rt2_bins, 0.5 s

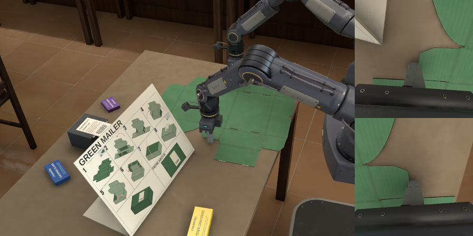R 569 -364 13, 0 -1 -100, -1 -100 1, 0. L 570 53 13, 0 1 -100, 0 -100 -1, 0. Base. Camera 229 1168 1093, 30 -71 -64, -94 -32 -8

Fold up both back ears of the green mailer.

0 128 128 128 128 128 128 255 128 118 158 128 128 128 255 128 128 128
